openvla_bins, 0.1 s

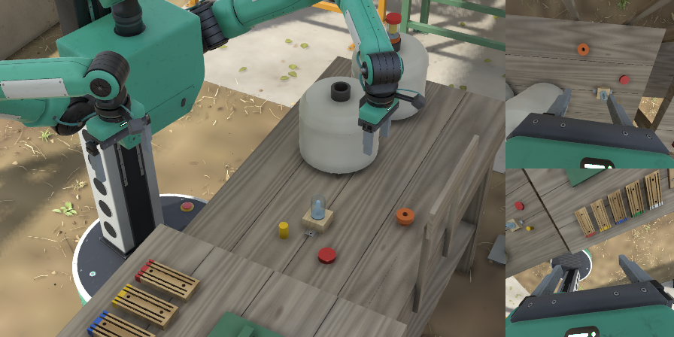R -261 -16 1576, 4 75 66, -69 50 -52, 110. L 295 -67 1858, 4 75 67, -59 55 -59, 70. Camera 1455, -4 -75 -66

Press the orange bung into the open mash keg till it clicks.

128 128 128 128 128 128 255 139 141 137 128 126 126 162
